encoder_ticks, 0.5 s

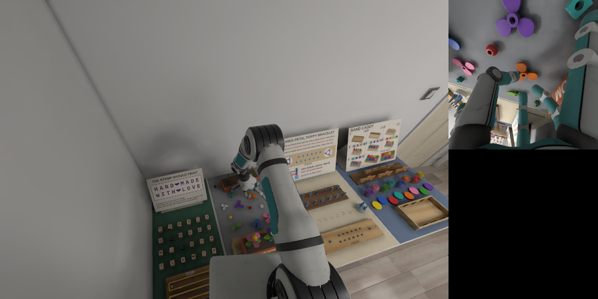R joints -8 66 90 -34 36 66, 581 -8 47, -6 -33 -94, 89 -45 10, 32, tips 0 -24 146, 113 -37 129, 15 20 147, -14 19 147, -112 -36 129. Torso joints 824. Base. Camera 24 183 1009, 69 -4 -73, -5 -100 0
1957,2798,3069,1666,2453,2793,32,0,-24,146,113,-37,129,15,20,147,-14,19,147,-112,-36,129,824,0,0,2048

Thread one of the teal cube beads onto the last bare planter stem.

1952,2804,3084,1651,2436,2817,33,0,-25,146,113,-37,129,15,20,147,-15,20,146,-112,-36,129,824,0,0,2048
